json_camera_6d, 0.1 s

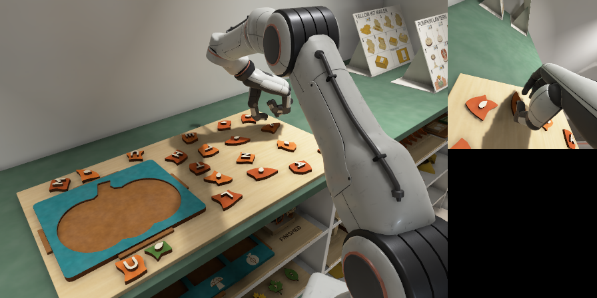R 155 -97 1084, 13 84 52, 96 -23 14, 9, tips 24 45 155, 25 89 157, 9 62 105, -14 57 94, -30 55 84. Base. Camera 1313, -3 -86 -50
{"arm": {"position": [0.155, -0.097, 1.084], "rotation": [-0.243, -0.486, 0.839, 0.962, -0.232, 0.144], "gripper": 0.009, "thumb": [0.024, 0.045, 0.155], "index": [0.025, 0.089, 0.157], "middle": [0.009, 0.062, 0.105], "ring": [-0.014, 0.057, 0.094], "little": [-0.030, 0.055, 0.084]}, "base": [0.000, 0.000, 0.000]}

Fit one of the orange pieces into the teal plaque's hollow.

{"arm": {"position": [0.158, -0.093, 1.085], "rotation": [-0.243, -0.486, 0.839, 0.962, -0.232, 0.144], "gripper": 0.009, "thumb": [0.024, 0.045, 0.155], "index": [0.025, 0.089, 0.157], "middle": [0.009, 0.062, 0.105], "ring": [-0.015, 0.057, 0.093], "little": [-0.030, 0.055, 0.084]}, "base": [0.000, 0.000, 0.000]}
